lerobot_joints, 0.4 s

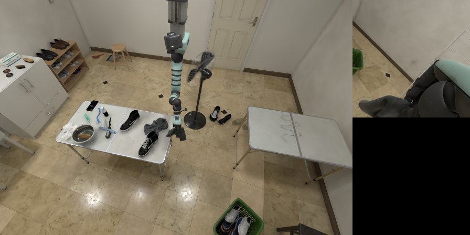R joints -7 14 115 -33 -79 27, 530 144 322, 20 5 -98, 94 26 21, 4, tips 15 37 125, 21 55 126, 5 55 125, -12 43 56, -28 40 51. Torso joints 345. Base. Camera 1321 289 1563, -59 -13 -80, -23 97 1
{"j1.pos": -6.7, "j2.pos": 14.1, "j3.pos": 114.8, "j4.pos": -33.3, "j5.pos": -78.5, "j6.pos": 27.1, "grip.pos": 4, "thumb_x.pos": 15.4, "thumb_y.pos": 36.6, "thumb_z.pos": 124.6, "index_x.pos": 21.1, "index_y.pos": 55.1, "index_z.pos": 126.0, "middle_x.pos": 5.0, "middle_y.pos": 55.1, "middle_z.pos": 124.7, "ring_x.pos": -11.8, "ring_y.pos": 42.8, "ring_z.pos": 55.6, "little_x.pos": -27.7, "little_y.pos": 39.9, "little_z.pos": 51.1, "t1.pos": 345.3, "forward.pos": 0.0, "left.pos": 0.0, "turn_left.pos": 0.0}

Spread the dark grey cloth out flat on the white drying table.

{"j1.pos": -6.8, "j2.pos": 14.1, "j3.pos": 114.8, "j4.pos": -33.2, "j5.pos": -78.6, "j6.pos": 27.0, "grip.pos": 0, "thumb_x.pos": 19.2, "thumb_y.pos": 72.3, "thumb_z.pos": 105.9, "index_x.pos": 19.1, "index_y.pos": 34.8, "index_z.pos": 116.6, "middle_x.pos": 5.0, "middle_y.pos": 39.9, "middle_z.pos": 115.9, "ring_x.pos": -11.6, "ring_y.pos": 42.0, "ring_z.pos": 56.2, "little_x.pos": -27.5, "little_y.pos": 40.0, "little_z.pos": 51.1, "t1.pos": 345.3, "forward.pos": -1.8, "left.pos": 131.6, "turn_left.pos": -0.1}
